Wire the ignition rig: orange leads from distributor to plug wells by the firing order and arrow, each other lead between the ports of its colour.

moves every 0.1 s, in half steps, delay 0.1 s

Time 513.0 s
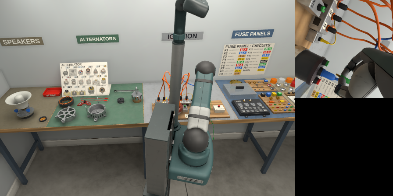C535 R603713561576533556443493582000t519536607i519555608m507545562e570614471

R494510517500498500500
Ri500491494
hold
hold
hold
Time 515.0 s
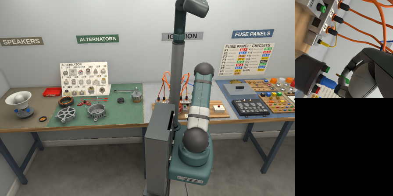C535 R602715565575533557442493581000t519536607i519555608m507545562e570617473

hold
hold
hold
hold
R498506499
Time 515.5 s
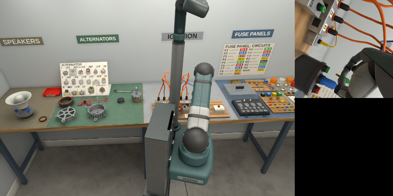C535 R602715565575533557442493581000t519536607i519555608m507545562e570617473

R499512497
R499516497
R499514497
R499508497
hold
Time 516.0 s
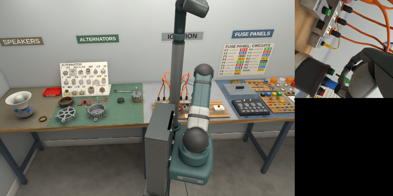C535 R602718565575533557442493581000t519536607i519555608m507545562e570619474

hold
R500500500
hold
hold
hold
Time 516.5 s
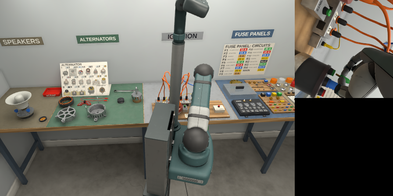C535 R602718565575533557442493581000t519536607i519555608m507545562e570620475

hold
R500502500
R502502501
R502502501
R500502500
R500502500t500508496i501491494
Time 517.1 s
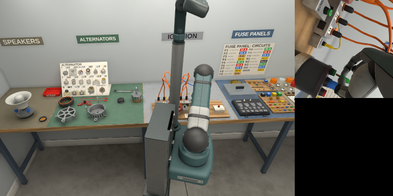C535 R602719565575533557442493581000t519536607i519555608m507545562e571620475

R500502500
R500502500
R500502500
R500504500
hold
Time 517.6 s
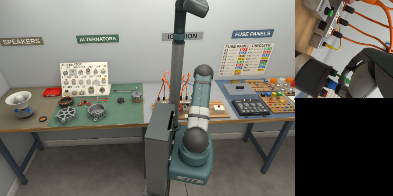C535 R602719565575533557442493581000t518536607i519555608m507545562e571621475

hold
Rt501510495i502490493
Rt501512494i503488492
Rt501513493i502486491
Rt501515492i501485489
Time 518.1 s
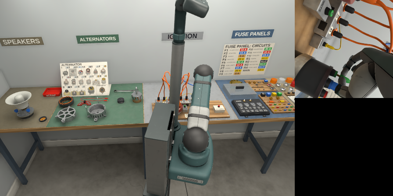C535 R602720565575533557442493581000t518536607i520555608m507545562e571621475

Rt502514492i503486490
R500500500497500505500t502509495i502489492
R499498502491502514500i501490493
R498498504486504520500
R499498502484506523500t502510495i503489493
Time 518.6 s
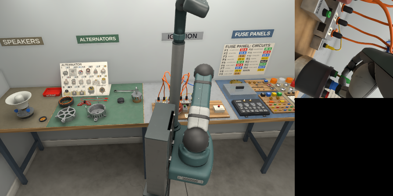C535 R602720565574540554443493582000t518536607i519555608m507545562e570620475

R497500501489504517500t502513494i503488492
R498504499498500504500t502515492i503486490
R496508498t503517490i504485488
R494512499501498498500t503519489i504483487
R493514497t504521487i505481485
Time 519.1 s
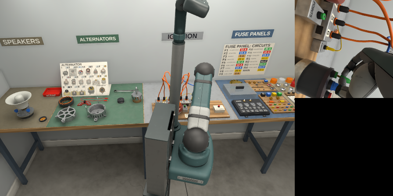C535 R602721565572549550446493584000t517536607i519555608m507545562e570617473

R496514494
R499514493
R503512495t504520487
R504510497
R500508500
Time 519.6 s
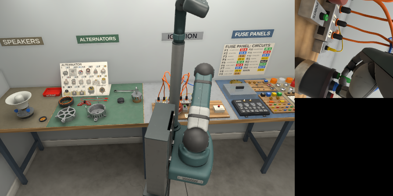C535 R602722565572548551446493584000t517537607i519555608m507545562e570618474

hold
R498508499500500500500
hold
hold
R498504499t502511494i502489493
R500502500t500499500i500499500
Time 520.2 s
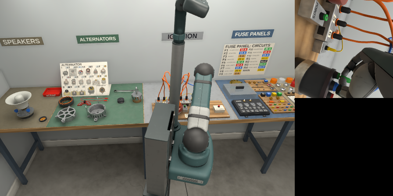C535 R602722565572548551446493584000t517537607i519555608m507545562e570618474

R500502500t500498500i500502500
R501500498498502504500t500496500i497504500
R504494502494506517500t500494501i498507499m500499503
R504488502490512531500t500495500i498507499m500499506
R504486502489516537500t500499499i499504499
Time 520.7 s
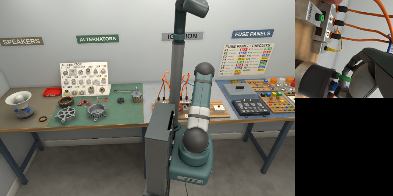C535 R602721565569556546450491586006t517532607i518560608m507545563e570617473

R503484504488518539500t500501499i499501500m500500506
R505486504486520538500i500499500m500500506
R505486504488520534500m500500505
R502490501492512521500
Rm499500503
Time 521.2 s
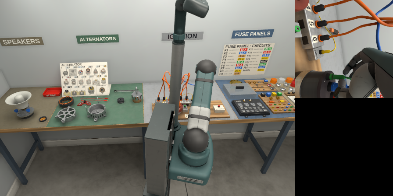C535 R603719565552581528469488594006t517532606i518562608m507544572e571611469

hold
Rm500500503
Rm500500502
Rt500504500i500495500m500500501
hold
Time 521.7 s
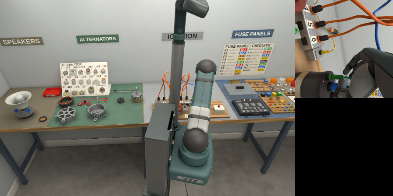C535 R603718565552581527470488595006t517532606i518562608m506543575e571611468

R502500501t500504500m500500499
Ri501495500
Rt500497500i500495500
R499502502i500495500
Rt501501499i501497498
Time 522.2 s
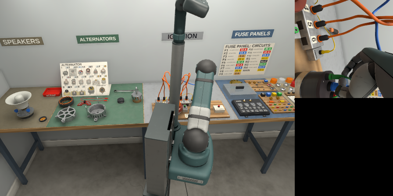C535 R603718565552581527470488595000t517534606i519555608m506543574e571611468

R500500500t501510495i502492494m500500498
R501502498t501511495i502491494m500500497
R501504498m500500497
R499510497t501512494i501490494m500500497
R499514497t502514493i502488493m500500497
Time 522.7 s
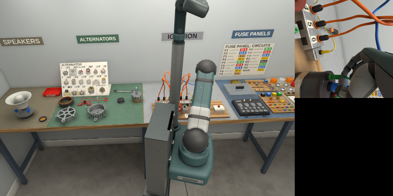C535 R603719565552581527470488595000t518535606i520554608m506543571e571611469

R499518497t502516492i501486491m500500497
R502520496t503518489i499484489m500500497
R506520496500502500500t505519488i502482487m500500497
R507520495t506521487i503481486m500500497
R505520494t506520488m500500497
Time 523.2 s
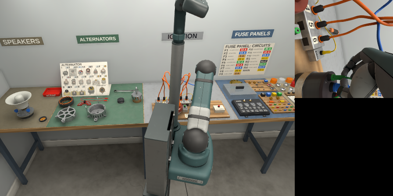C535 R602720565552581528470487594000t514536605i520555607m506543566e571612469

Rm500501498
R503520495497500501500
hold
R504520497m500501499
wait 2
R503510499t503511495i501489494
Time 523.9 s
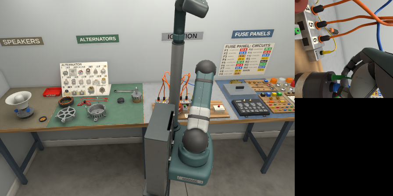C535 R602720565552581528470487595000t514536605i519555607m506545563e571612469

R502502501t500500501i500499500m500499501
R500502500t499498500i499502500
Rt498496501i496505500
Rt500493501i498508500m500500503
Rt502495500i498509500m500500506
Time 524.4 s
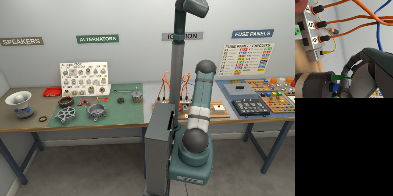C535 R602720565551581527470488595001t514534606i520556607m506544564e571612469

Rt503498500i498505500m500500506
Rm500500507
Rt502501500i500499500m500500507
Rm500500505
R492494494500498500500i500499500m500500505
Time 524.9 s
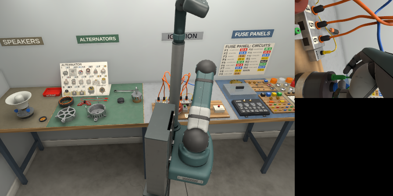C535 R602720565551581527470487595009t516530607i518564608m506543572e571612469

R481484484m500501504
R473476478500496500500
R469472476500496500500m500500499
R473472458
R480472435
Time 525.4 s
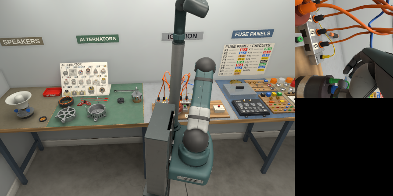C535 R597715561551581528468487594008t517531606i518563608m506544577e568606465

R488472419500506504500m500500498
R493476414500512513500m500500499
R502486423501522525500
R511496436501532534500
R517502446503538539500
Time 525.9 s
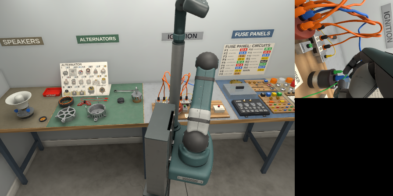C535 R593709540545586525478484596008t517531606i518563608m506544574e566594452

R519504451505540540500
R518504453505540540500
R519504456505542540500
R520506454506542538500
R518506453505542536500
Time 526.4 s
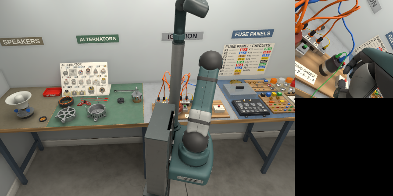C535 R597710527517597517523479595008t517531606i518563608m506544574e568590445

R518506453507542537500
R518508453508542535500
R514504467504530524500
R506502487502512510500
R502502496
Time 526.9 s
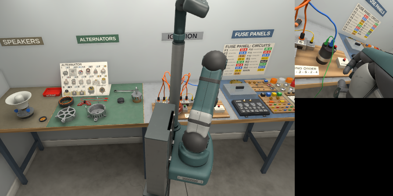C535 R600712515493598521561487578008t517531606i518563608m506544574e569588440

hold
hold
hold
B502500499
B510500494
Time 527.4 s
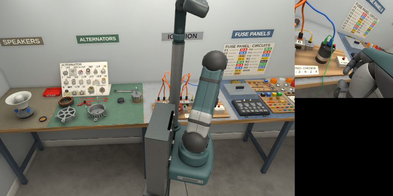C535 R600712515493597521562488578008t517531606i518563608m506544574e570588440

B524500486
R505500498 B538499479
B548499474
R503500499 B555499471
B557499469
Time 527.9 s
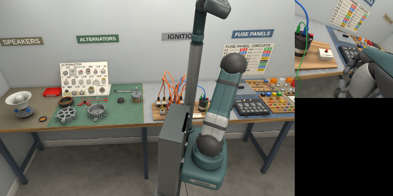C535 R627712504495598522568488573008t517531606i518563608m506544574e587588434

B555499468
B549499471
B539499476
B525500484
B511500494
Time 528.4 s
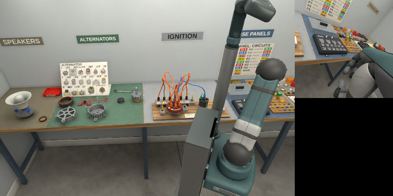C535 R662712486497597522575488565008t517531606i518563608m506544574e616588420

R495498502 B504500503
B506500512
B512500524
B518501536
R500500500 B523501547
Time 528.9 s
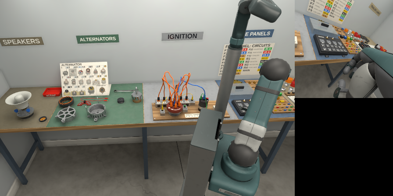C535 R662712488496597522572488568008t517531606i518563608m506544574e620588419

B528502555
R500500500 B532502563
B534502568
B536503573
R497500501 B538503577
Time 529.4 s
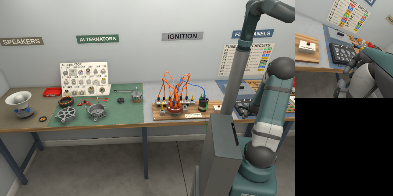C535 R653712499491597520554488583008t517531606i518563608m506544574e628588421

B539503577
B539503577
B538503576
B537503572
B535503567
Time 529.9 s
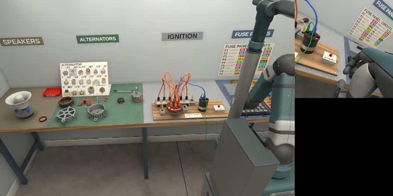C535 R638712510485597517527488595008t517531606i518563608m506544574e638588428

B531502560
B527502552
B522502544
R500500500 B518501535
B513501524
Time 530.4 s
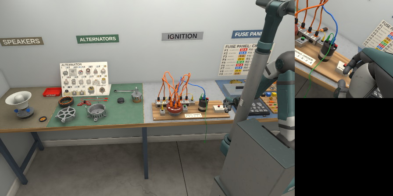C535 R627712514482597513507488599008t517531606i518563608m506544574e644588435

B507501514
R500500500
hold
hold
hold
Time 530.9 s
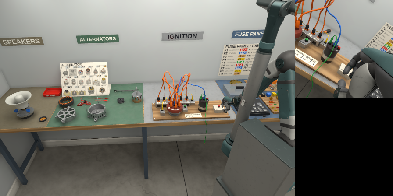C535 R625712515482598513504488599008t517531606i518563608m506544574e645588437

R501554498499508506500 B500500500
R500608496498514514500
R502630496497516516500
R503628495497516516500
R503624493499516515500
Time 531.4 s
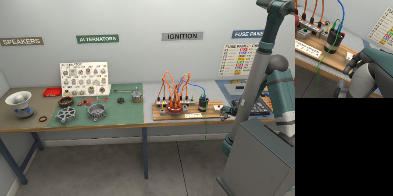C535 R625734515474596513515491598008t517531606i518563608m506544574e642600453

R504624497499516515500
R504624502498516514500
R503620504498516514500
R505618504500516513500
R504616506502516514500
